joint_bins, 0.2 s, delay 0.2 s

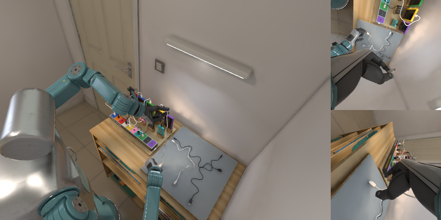R joints 33 48 -43 114 58 -46 -61, 495 -157 890, 63 2 -78, -3 100 0, 33, tips 15 14 125, 15 79 126, 7 43 75. L joints 125 2 -92 88 68 -69 -102, 563 -108 1269, 95 -32 0, 2 7 100, 0, tips 18 -36 124, 18 -57 125, 6 -45 63. Torso joints 318. Base. Camera 164 -498 1843, 50 50 -71, 77 -63 9

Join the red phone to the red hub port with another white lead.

128 128 128 128 128 128 128 86 128 128 128 128 128 128 128 128 128 129 130 129 136 127 125 133 0 128 128 128 128 128 128 128 128 128 128 128 128 128
